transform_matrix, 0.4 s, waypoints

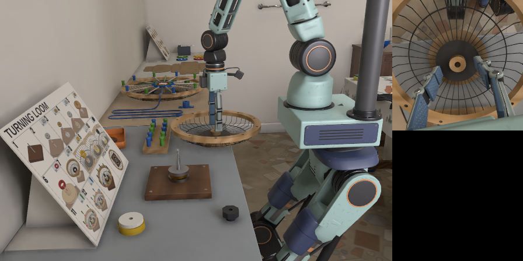R 305 -138 69, 1 0 -100, -17 98 0, 68. Base. Camera 384 1102 487, -1 -94 -34, -100 2 -3
matrix: -0.985 -0.174 0.005 0.305 -0.174 0.985 -0.002 -0.138 -0.005 -0.003 -1.000 0.069; gripper: 0.068
base: 0.000 0.000 0.000

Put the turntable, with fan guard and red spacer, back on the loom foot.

matrix: -0.984 -0.180 0.004 0.305 -0.180 0.984 -0.001 -0.138 -0.004 -0.002 -1.000 0.050; gripper: 0.052
